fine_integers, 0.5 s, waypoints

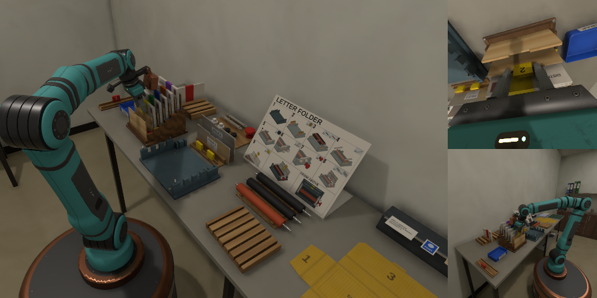R 408 261 143, 25 -2 -97, 8 100 0, 48. Camera -162 -809 802, 58 56 -59, 72 -69 6
40824,26086,14347,1188,28877,-148,4786

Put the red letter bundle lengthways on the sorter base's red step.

40976,26320,21480,1197,28972,-139,4786
